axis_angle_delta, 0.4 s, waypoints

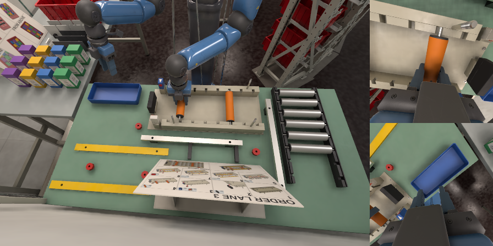R 366 -320 186, 19 -7 -98, -34 -94 0, 40. L 387 5 74, 0 0 -100, 18 -98 0, 35. Base. Camera 785 171 730, -40 -17 -90, -26 96 -6

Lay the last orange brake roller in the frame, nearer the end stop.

right position: 0.0 0.0 0.0
left position: 0.0 0.0 -0.7; rotation: 0.08 -0.29 0.95 0.1; gripper: 2.5
base: 0.0 0.0 0.0
